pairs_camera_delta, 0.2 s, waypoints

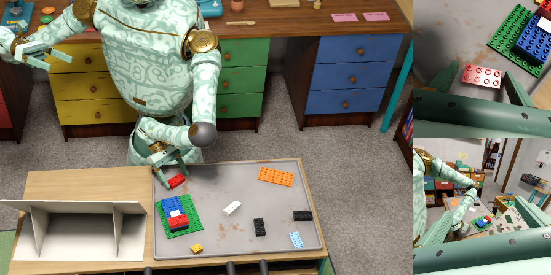R -471 -237 1648, 91 38 -19, -32 33 -89, 110. L -110 150 1901, 48 87 13, -73 47 -48, 79. Base. Camera 1490, 2 -70 -71

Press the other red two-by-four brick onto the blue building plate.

R: position x=-1 y=+0 z=-1 rotation rx=+0.0 ry=+0.0 rz=+0.3 | L: position x=+0 y=+0 z=+0 rotation rx=-0.1 ry=+0.7 rz=+0.6 grip=-40 | base forward=+0 left=+0 turn_left=+0.0
